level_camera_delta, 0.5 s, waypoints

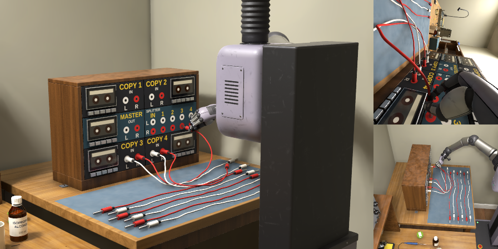R 18 391 1934, -65 64 41, -66 -20 -73, 1, tips 13 29 104, 13 49 105, 5 37 56, -8 34 50. Base. Camera 1334, 0 19 98, 100 0 0

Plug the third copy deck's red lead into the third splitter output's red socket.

R497494499491506491499t504530486i505474485m500501497r500501497 B500500500
